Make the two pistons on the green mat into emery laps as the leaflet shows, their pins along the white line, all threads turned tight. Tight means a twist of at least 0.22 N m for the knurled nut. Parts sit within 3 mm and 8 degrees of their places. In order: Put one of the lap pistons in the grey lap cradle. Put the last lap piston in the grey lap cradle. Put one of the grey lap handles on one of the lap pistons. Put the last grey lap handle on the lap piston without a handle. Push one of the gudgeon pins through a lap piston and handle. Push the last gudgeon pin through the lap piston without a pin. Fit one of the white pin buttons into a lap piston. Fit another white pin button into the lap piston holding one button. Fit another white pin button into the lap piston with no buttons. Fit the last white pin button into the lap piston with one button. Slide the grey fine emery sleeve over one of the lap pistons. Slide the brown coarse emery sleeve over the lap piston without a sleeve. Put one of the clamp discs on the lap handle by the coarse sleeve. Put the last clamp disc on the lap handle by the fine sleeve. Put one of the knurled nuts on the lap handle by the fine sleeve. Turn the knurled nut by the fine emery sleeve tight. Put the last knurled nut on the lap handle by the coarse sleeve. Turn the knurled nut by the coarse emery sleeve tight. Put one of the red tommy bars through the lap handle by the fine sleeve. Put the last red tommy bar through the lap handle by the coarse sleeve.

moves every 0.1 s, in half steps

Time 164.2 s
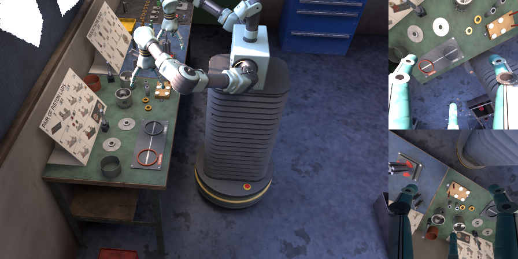C548 R473774660500600500492500400142t500418647i571541647m429541647e500733723 L452768573500600500507500600142t500582647i571459647m429459647e497725521

R502498500 L502498500
R502492500 L502492500
R502478500e498482498 L502478500e497482505
R504460501e498464498 L504458501e497464505
R504442501e498448498 L504442501e497448505
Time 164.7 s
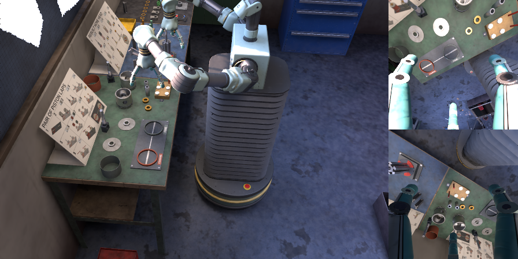C548 R473771660500600500492500400142t500418647i571541647m429541647e500730722 L452766573500600500507500600142t500582647i571459647m429459647e497722521

R504434501e498440498 L504434501e497442505
R504436501e498440498 L504436501e497442505
R502446500e496448499 L502446502e495448503
R502466500e496466499 L502464502e493462503
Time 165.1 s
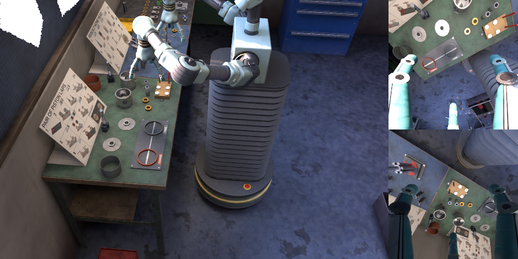C548 R473761660500600500492500400142t500418647i571541647m429541647e500720722 L452755573500600500507500600142t500582647i571459647m429459647e497712522

hold
hold
hold
hold
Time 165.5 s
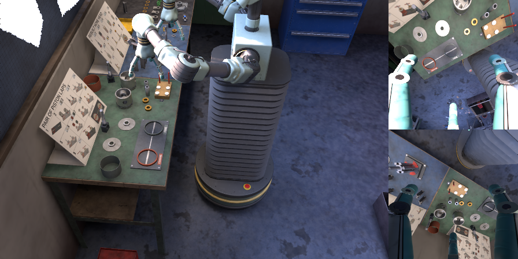C548 R473759660500600500492500400142t500418647i571541647m429541647e500718723 L452754574500600500507500600142t500582647i571459647m429459647e497710521

hold
Rt500506500i495497500m505497500 L519496479500488500500
Rt500512500i490494500m510494500 L536496456500476500500
Rt500511500i490494500m510494500 L559496420500458500500
